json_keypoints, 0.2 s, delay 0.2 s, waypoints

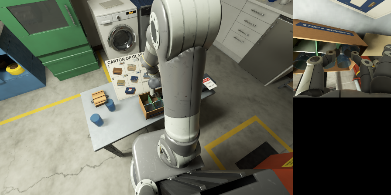R 426 -64 105, -17 -26 -95, 34 -92 19, 12, tips 0 -19 175, 30 122 159, 0 17 178, -30 122 159. Base. Camera 8 141 773, 52 -13 -84, -24 -97 0
{"arm": {"points": [446.2, -33.2, 219.0, 421.0, -49.5, 101.8, 431.9, -79.0, 107.9], "thumb": [0.0, -18.8, 175.4], "index": [30.3, 122.5, 159.0], "middle": [0.0, 16.6, 178.3], "ring": [-30.3, 122.3, 159.2]}, "base": [0.0, 0.0, 0.000]}

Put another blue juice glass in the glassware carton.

{"arm": {"points": [448.5, -34.2, 266.6, 422.7, -48.1, 149.1, 433.8, -78.2, 154.8], "thumb": [0.0, -18.2, 175.4], "index": [30.3, 124.5, 156.7], "middle": [0.0, 16.3, 178.2], "ring": [-30.3, 124.4, 157.1]}}
